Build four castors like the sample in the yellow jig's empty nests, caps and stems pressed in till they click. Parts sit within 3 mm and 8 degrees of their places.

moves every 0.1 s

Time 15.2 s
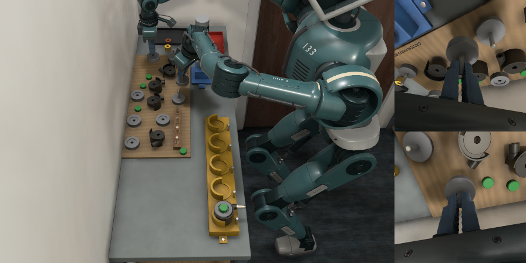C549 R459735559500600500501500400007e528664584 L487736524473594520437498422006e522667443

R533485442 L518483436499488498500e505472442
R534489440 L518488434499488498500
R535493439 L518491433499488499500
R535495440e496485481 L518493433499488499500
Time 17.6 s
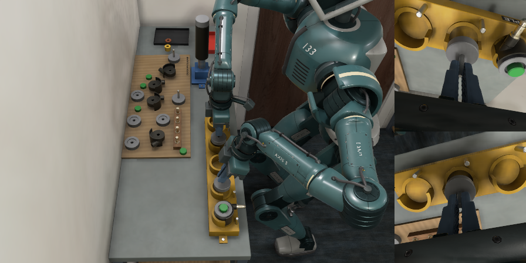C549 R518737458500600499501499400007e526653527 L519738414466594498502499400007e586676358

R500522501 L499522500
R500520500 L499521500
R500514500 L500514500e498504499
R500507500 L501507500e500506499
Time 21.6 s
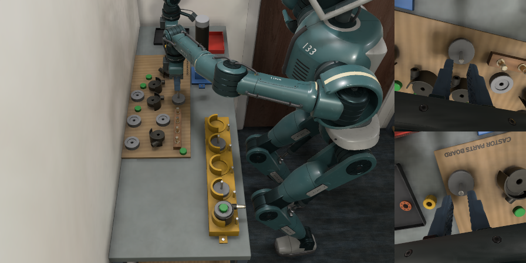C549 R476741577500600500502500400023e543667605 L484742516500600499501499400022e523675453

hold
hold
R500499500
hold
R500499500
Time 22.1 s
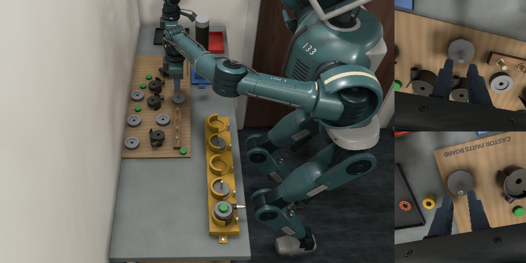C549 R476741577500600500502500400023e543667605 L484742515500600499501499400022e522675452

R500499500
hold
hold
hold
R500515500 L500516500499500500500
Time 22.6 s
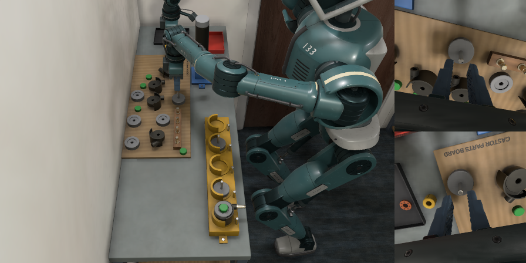C549 R476740577500600500502500400023e543666605 L484742515500600499501499400022e522675452

R501529500 L501529500499499499500
R501527500500500499500 L501527500
R500512499500500500478 L500512500500500500478
R500503499 L500503500
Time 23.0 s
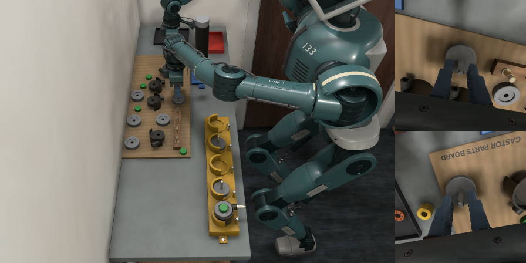C549 R476749577500600500501500400019e542670605 L484750515501600498502498400021e523680454

hold
hold
hold
hold
R500499500 L500499500
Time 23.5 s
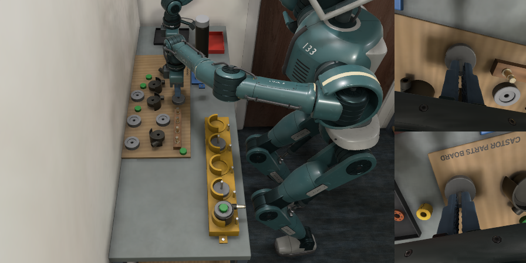C549 R476749576500600500502500400007e542670605 L484751515500600498502498400006e523681454

R500492500 L500492500
R498481499 L501482498
R489467497e496485493 L503474492
R479457492 L507472484
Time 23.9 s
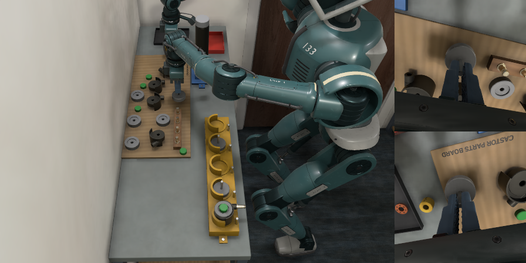C549 R475742576500600499501499400007e542667604 L484744514500600498502498400007e522677451

R476450482 L511473473e496475465
R479450470 L515476466
R486454458500500500500 L517479461
R495463449 L518482459
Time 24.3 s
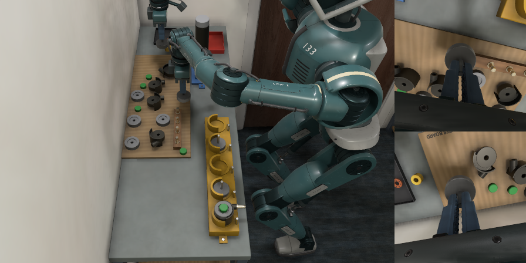C549 R467722564500600499502499400007e535660594 L490734501500600498502498400007e521668435

R503472442e489482474 L518485458
R510480439e490483474 L518487459
R516488438e491486476 L519488458e512487457
R520494438e492490476 L519489457e514489456
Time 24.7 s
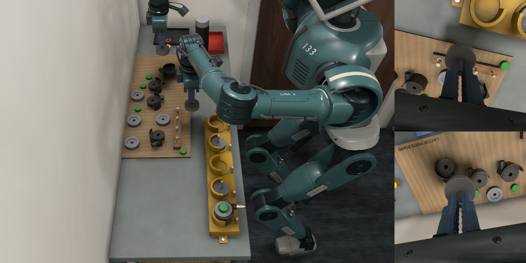C549 R470713539500600500502500400007e531653583 L498728484500600498502498400007e525662415

R523499439e492491476 L518492457e517493457
R526503440e492493474 L518494457e518496457
R529507441e492494474 L518495457e521497458
R532511444e492496472 L519497457e524499459
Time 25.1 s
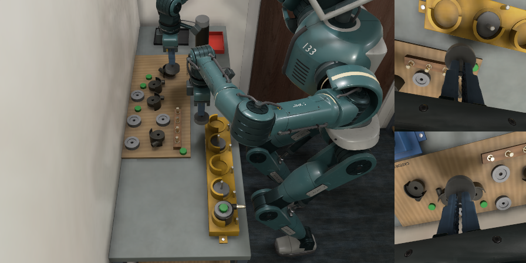C549 R481714514500600500502500400007e528650572 L506725466500600498502498400007e533660397

R534514446e493497471 L518499457e527501460
R536517448500500500500 L518501456
R539520452 L518505457
R542524456 L518510458500500500500
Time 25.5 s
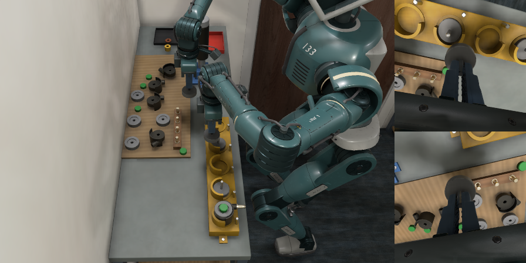C549 R496721492500600500502500400007e525649560 L513726448501600498502498400007e545662381

R544527464e496501474 L515517465
R544529472e497502476 L512521472
R537525484e498502483 L507521483
R527519493e499503491 L503517492
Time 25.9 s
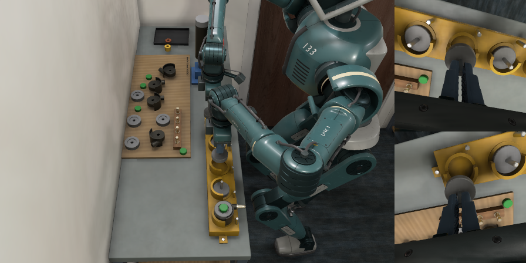C549 R514732480500600500501500400007e523650550 L519734436501600499502499400007e555667371

R514510498e500501496 L501509498
L500503500
R500500500
hold
L500501500
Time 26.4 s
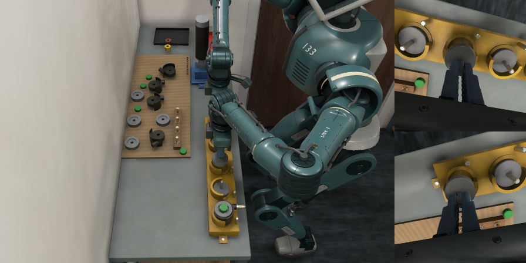C549 R518735480500600500501500400007e523650549 L519736435501600499502499400007e555668371

R499503500 L500503500
R499507500 L501507500
R500515500 L501514500
R500521499 L500521500
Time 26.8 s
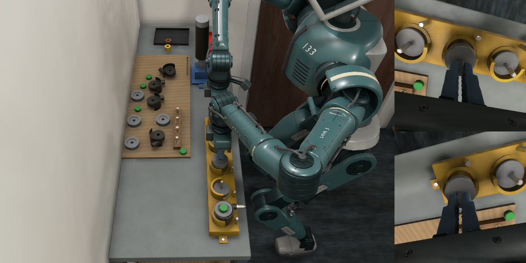C549 R517738480500600500501500400007e523652548 L519739435501600499502499400007e554670371

R500519500 L499520500
R500514500 L499514500
R500507500 L500506500
L500502500
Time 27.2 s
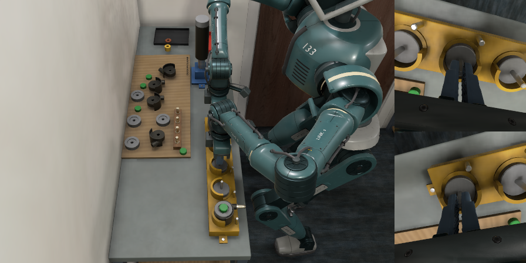C549 R517744480500600500501500400007e521656547 L519745435501600499502499400007e553672371

hold
hold
R500501500500500500510 L500501500500500500510
R500501500500500500509 L500501500500500500509
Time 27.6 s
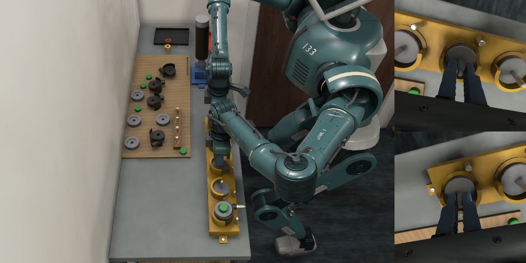C549 R517744480500600500502500400013e521656547 L519746435501600498502498400016e553672371

hold
hold
R500492500 L500492500e501493500
R500479500 L500479500
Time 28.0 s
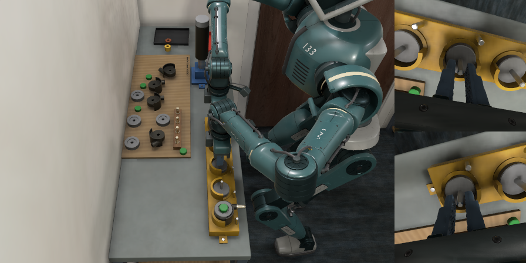C549 R517742480500600500501500400016e522655547 L519744435501600499502499400016e553672371

R496467506499493500500 L498466503500500501500
R490462517499481500500 L494459509500500502500
R482462529498470499540e507491539 L485460521500500503540
R476467539498464499540e508497545 L475469534500500504540
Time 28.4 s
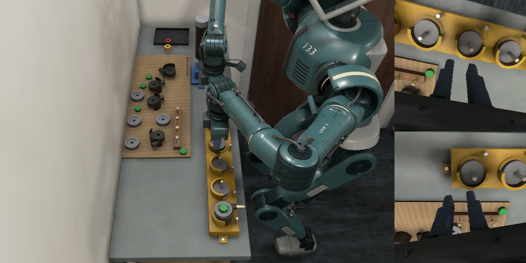C549 R512727488501600498531497405024e524650558 L515728441497600499502499400024e552665374

R472472546498462499540e509503547 L467482543500500504540
R470476550498461499540e511507547 L463493547500500504540
R469480551498461499533e512509543 L463501548500500504533e465493546
R468485552498461500500e512511538 L464506548500500504500
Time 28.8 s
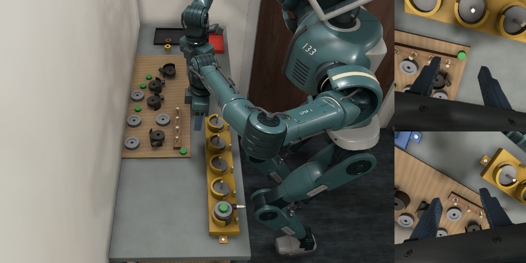C549 R499717509504600495577494436060e528653577 L499725460492600498502498400060e537660391

R468490553497461500500e511513533 L464511548500500505500
R468495553497462501500e510514528 L464514547500499505500
R468500553497461501500e509516524 L463516546500499505500
R468507553497461501500e507517519 L463518546500500504500
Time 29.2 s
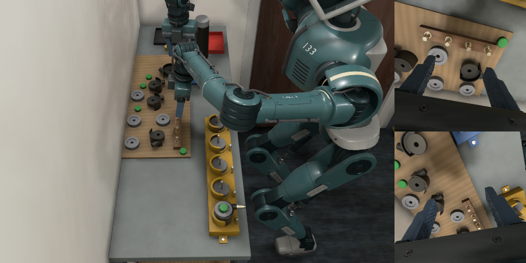C549 R486716531506600493599493487071e533659590 L484731480486599497503498400071e526662412

R469517550496461501500e505520515 L464520546500500504500
R472528546496461502500e502522511 L464520545500500505500
R477539538496461502500e500525507 L464521544500500505500
R483548528496463502500e498526503 L466521543501500505500
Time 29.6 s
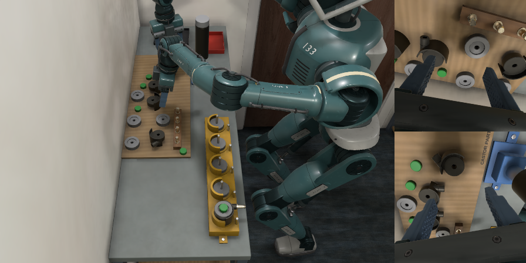C549 R475729549509599490591496541071e534668595 L470739499480598497503498400071e521670435

R490547517496468502500e498523501 L471520536500500505500
R495539508497475502500 L477516527500500504500
R498523502498484502500 L485510516
R500510499
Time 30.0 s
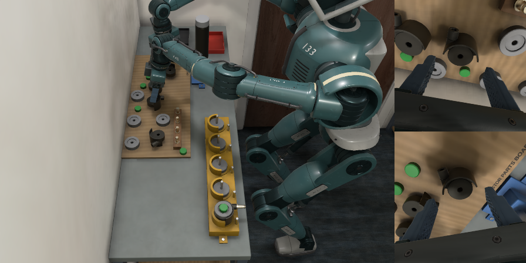C549 R473743553510599489574500567071e532676594 L462744510477597497503498400071e523678454

R500502500
hold
R500500500500500500500
hold
R500502499 L500503500
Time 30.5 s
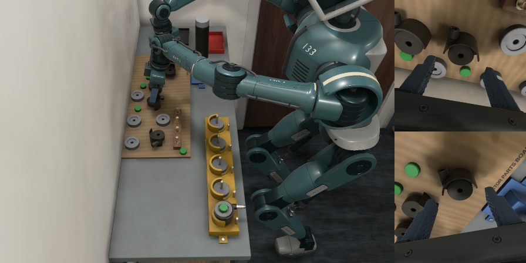C549 R473743553510599489574500567071e532676595 L462744509476597497503498400071e523679454

R501513498 L499513500500501501500
R502524498500500501500 L499524500500502501500
R501522498 L499521499
R500512500500500501479 L500512499500501500479
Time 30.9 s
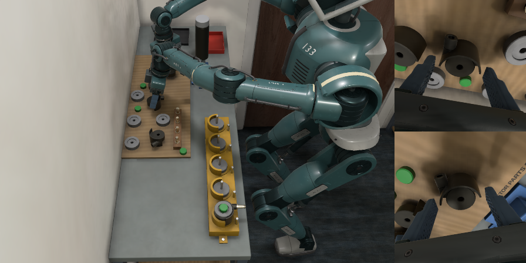C549 R473751552509599489574501567071e532680594 L461752509476597498501498400071e523683454

hold
hold
R500500500
R500499500 L500499500
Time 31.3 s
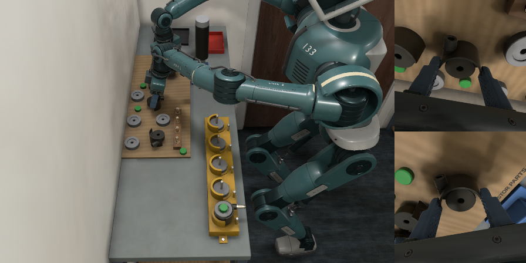C549 R473751552509599489574501567057e532680594 L461752509476597498501498400057e523683454

R500491500 L500491500
R500481499500502500500 L501481499
R502465496501511500500e503481503 L506469491
R504453490503522499500e504474502 L513462479
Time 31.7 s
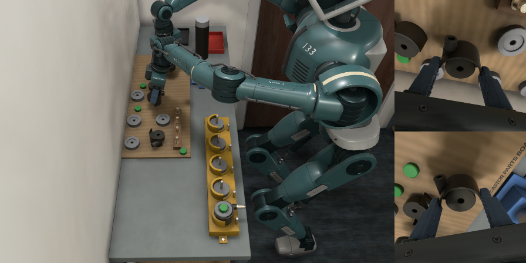C549 R474741551507599489581500559057e533677595 L463743507475597498501498400057e522679451

R509447479504530500500e503472499 L521463465e495464448
R515450468504533500500e501474496 L527470456
R520458458503534500500e499473491 L531478450
R523468451502534500500 L532482448
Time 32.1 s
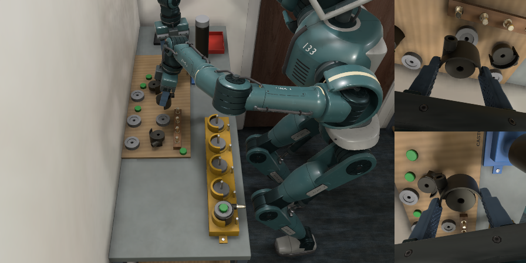C549 R481722537503600492599499516057e534665594 L474731488475597498501498400057e522665427

R526478446502535500500 L533486446
R527485444502535501500 L533489446
R527491443501534501500e489481471 L533492446e525490444
R527495442500534501500e489481465 L533493446e529492446
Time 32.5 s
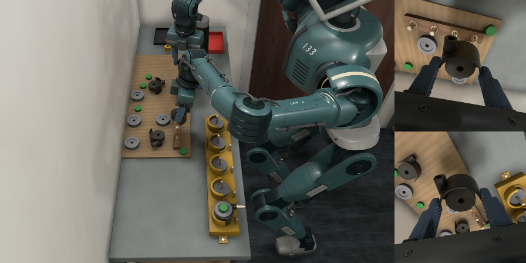C549 R492716513498600494594500467057e530657584 L488727466475597498501498400057e530660402

R528500441500535501500e488483460 L533495445500499499500e533497447
R528504442500535502500e489485456 L533498445e537502449
R527507443499535502500e491486452 L532499445e542505451
R528510443499535502500e494489448 L533501445e547510452
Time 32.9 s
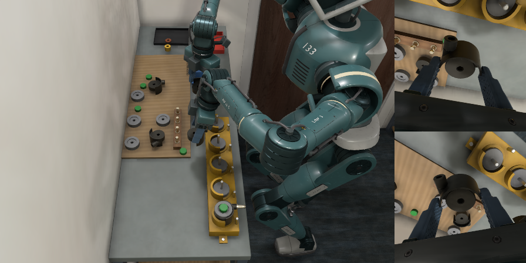C549 R504718489493600497567502426057e525650565 L502725443476597499502499400057e546660380

R527513443498535502500e496492444 L533503445e552514456
R526517444498534503500e500494442 L533506445
R525521447497534503500 L532510447
R524525451497532503500 L529514451
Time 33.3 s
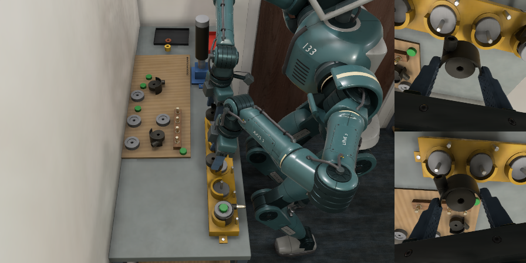C549 R515725466488599499524502403057e525648541 L515728422476597499501499400057e570668363

R517526464497526502500 L521518464
R510523480498518502500 L513518478
R504513492498510501500 L506512491
R501504498
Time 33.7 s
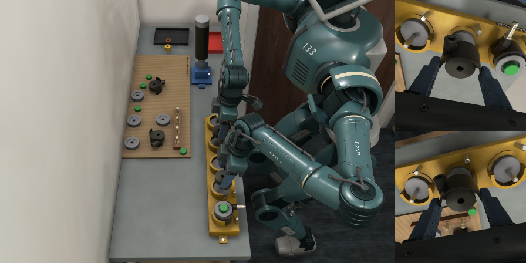C549 R519733458486599499502500400057e526651528 L521734413477597499501499400057e584675358

hold
hold
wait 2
R500501500
hold
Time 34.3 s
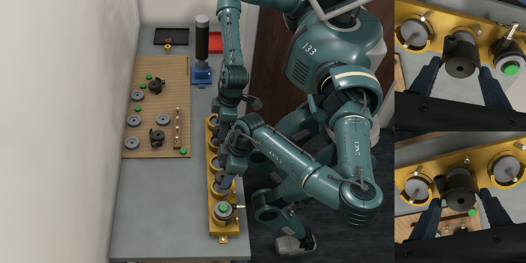C549 R519733458486599499502499400057e526651528 L521734414477597499502499400057e584675358

hold
hold
R500502500501500499500 L500502500499501500500
R500504500 L500505500
R500508500 L500509500500501500500
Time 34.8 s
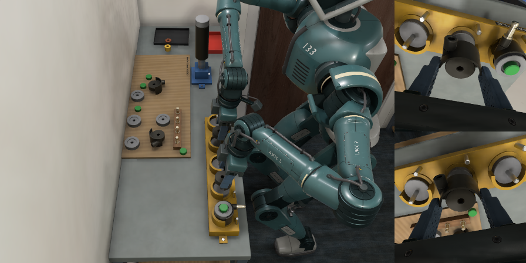C549 R519734458487599500502500400057e526652527 L520735413477597498501498400057e583675358

R500510500e500502497 L500511500
R500513500e500504496 L500514500
R500515500e499506496 L500516500
R500518500e498509496 L500519500
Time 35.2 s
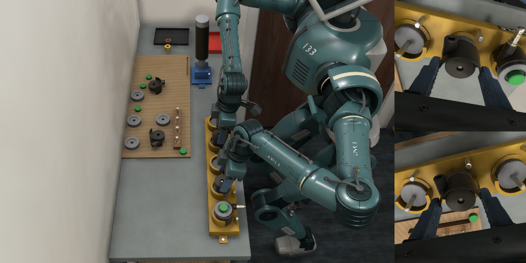C549 R519740458487599500502500400057e526654526 L521741414477597499500499400057e583677358

R500519500e498509496 L500518500
R500513500 L500513500
R500504500
hold
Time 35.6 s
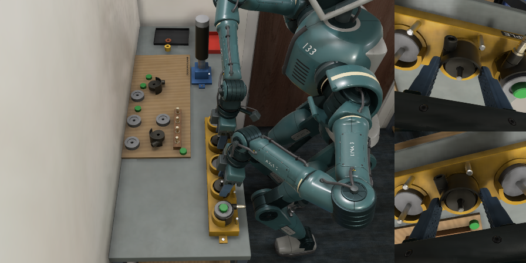C549 R519745458487599500502500400057e525656525 L520746414477597499500499400057e582677359

hold
R500500500500500500510 L500500500499500500510
R500500500500500500509 L500500500499500500509
hold
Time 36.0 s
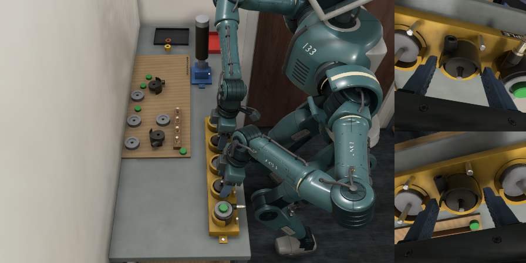C549 R519745458487599500502500400066e525656525 L520746414477597498500498400066e581677359

hold
R500494500 L500494500
R500484500 L500484500
R496473506500501499500 L500476500
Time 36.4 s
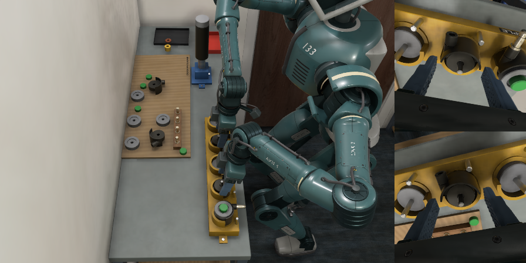C549 R519740458487599500502500400066e525655526 L520742414477597498500498400066e582677359

R489465516500502498500 L501474500
R479467529500504498505 L500478500
R471477542499505498500e497488544 L500483500
R466489550499505497500e497494548 L500490500
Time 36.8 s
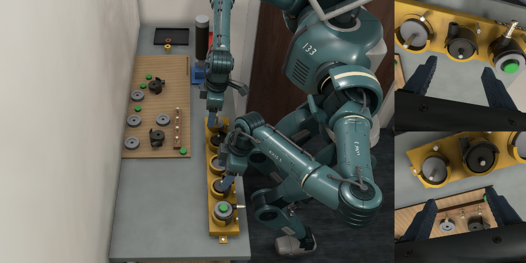C549 R509729472490599500496499400071e524649539 L521733413476597498500498400066e583676358

R464497553500505497500
R463502553500505497500
R463504552500504498500
R464506553500504498500e502508537
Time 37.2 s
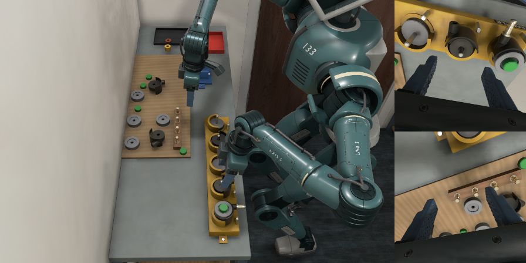C549 R494729494494600500490499401071e524652559 L520733414477597498500498400066e583675358

R465508552500505498500
R464509552500505498500
R464511552500505498500
R464512553500505498500
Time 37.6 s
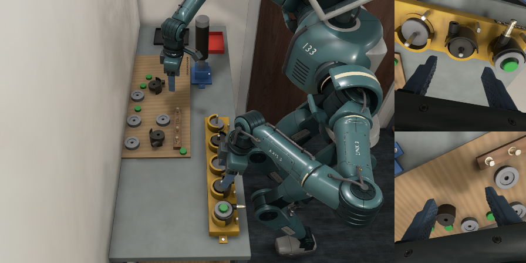C549 R479734516497600499482499402071e525657572 L520733414477597498500498400066e583675358

R465512550500505497500e501515515
R469511544500504498500e500512509
R477509533501503499500
R487506520
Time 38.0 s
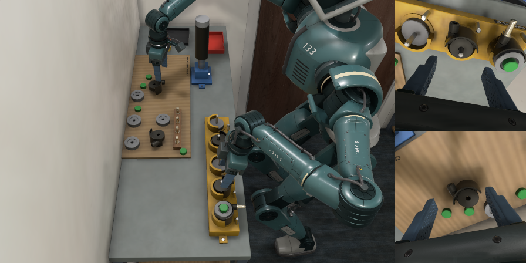C549 R467738532500600500477500403071e525663577 L520733414477597498500498400066e583675358

R494502508
R498500502500500500500
hold
hold
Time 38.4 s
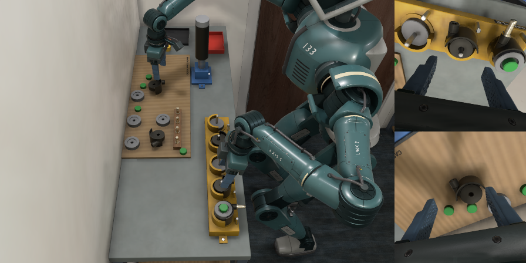C549 R466738534500600500477500403071e524664577 L521733414477597498500498400066e583675358

B499498502
B499494507
B498487514
R500500500 B497480521
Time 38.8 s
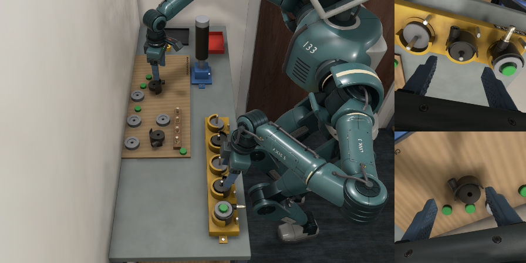C549 R466738533500600500480500402071e523664578 L523733415477597497503498400066e586675360

B496473527
B496469531
B495466535
B495464537
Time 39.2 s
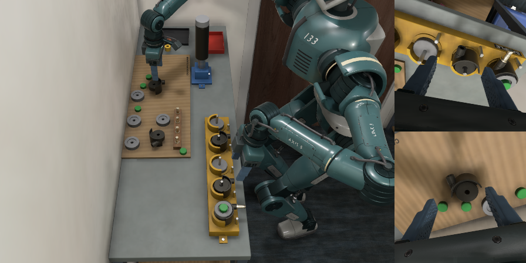C549 R464738533500600500489500401071e517664582 L532733420477597495512498401066e599675371

B495465536
B496467534
B496471530
B497475525
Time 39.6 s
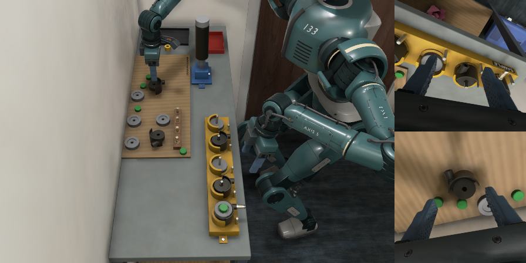C549 R462738532500600500498500400071e510664587 L541733427478597493522498402066e613675385

B498481520
B498488513
hold
L500500499
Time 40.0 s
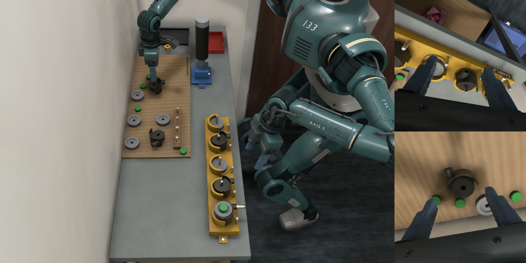C549 R461738532500600500502500400071e507664588 L543733429478597492525498403066e618675391

hold
hold
hold
R500505500 L486496508497513498505
